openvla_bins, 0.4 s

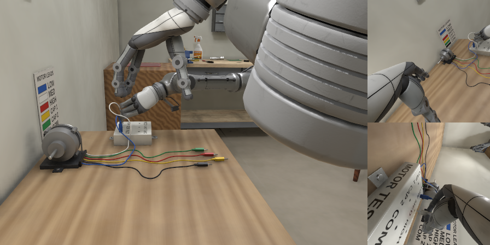R -220 -19 1004, -88 42 23, -14 24 -96, 0, tips 18 39 122, 19 63 124, 7 48 71, -11 46 63. L -51 -59 540, -2 96 29, 98 8 -18, 104, tips 9 10 133, 25 -112 135, 6 -113 135, -11 -113 131. Camera 1157, 2 -96 -29

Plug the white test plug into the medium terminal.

128 132 129 128 128 128 0 128 128 128 128 128 128 128 128 128 128 128 128 128 128 128 128 128 128 255 128 128 128 128 128 128 128 128 128 128 128 128
